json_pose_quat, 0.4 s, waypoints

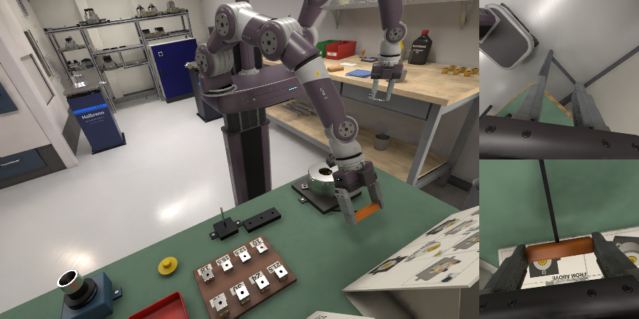R 605 -45 938, 48 1 -88, -1 100 0, 90. L 296 388 1060, -1 0 -100, 78 62 -1, 40. Base. Camera 874 -486 1420, -78 32 -54, 45 89 -12
{"right": {"position": [0.605, -0.045, 0.938], "rotation": [0.247, -0.005, 0.969, 0.002], "gripper": 0.090}, "left": {"position": [0.296, 0.388, 1.060], "rotation": [0.003, -0.433, -0.901, 0.002], "gripper": 0.040}, "base": [0.000, 0.000, 0.000]}

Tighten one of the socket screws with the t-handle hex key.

{"right": {"position": [0.571, -0.046, 0.963], "rotation": [0.155, -0.005, 0.988, -0.001], "gripper": 0.086}, "left": {"position": [0.295, 0.388, 1.060]}}
